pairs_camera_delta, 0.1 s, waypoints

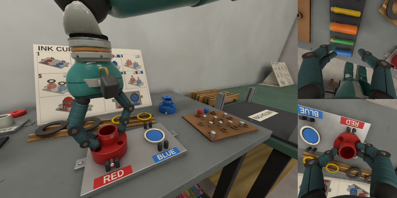R -90 73 219, 1 93 36, -77 23 -59, 45, tips 0 -32 145, 12 30 146, -12 30 146. L -342 63 101, -2 94 33, 76 -20 62, 53, tips 0 36 146, 12 -35 146, -12 -35 146. Base. Head -23 20. Camera 209, 0 -94 -34

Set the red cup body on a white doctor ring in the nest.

R: position x=+0 y=-24 z=-9 rotation rx=+0.1 ry=-0.1 rz=+0.0 grip=+5 thumb thumb_x=+0 thumb_y=-1 thumb_z=+0 index index_x=+0 index_y=+2 index_z=+1 middle middle_x=+0 middle_y=+4 middle_z=+1 | L: position x=+1 y=+1 z=+1 rotation rx=+0.0 ry=+0.3 rz=+0.1 grip=-1 thumb thumb_x=+0 thumb_y=+1 thumb_z=+0 index index_x=+0 index_y=-1 index_z=+0 middle middle_x=+0 middle_y=+0 middle_z=+0 | base forward=+0 left=-1 turn_left=+0.0 | head pan=+0.1 tilt=+0.0
